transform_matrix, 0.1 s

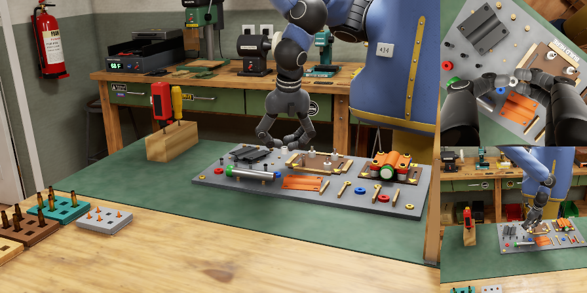R 638 -32 76, -15 -23 -96, -82 57 -1, 7, tips 0 -18 159, 15 10 158, -15 15 161. Camera 1516 794 515, -59 -74 -34, -77 64 -6
matrix: -0.546 -0.825 -0.148 0.638 -0.792 0.566 -0.228 -0.032 0.272 -0.008 -0.962 0.076; gripper: 0.007; thumb: 0.000 -0.018 0.159; index: 0.015 0.010 0.158; middle: -0.015 0.015 0.161

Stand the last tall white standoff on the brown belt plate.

matrix: -0.466 -0.874 -0.136 0.610 -0.840 0.486 -0.241 -0.013 0.277 0.002 -0.961 0.076; gripper: 0.000; thumb: 0.000 -0.013 0.156; index: 0.015 0.009 0.158; middle: -0.015 0.009 0.158
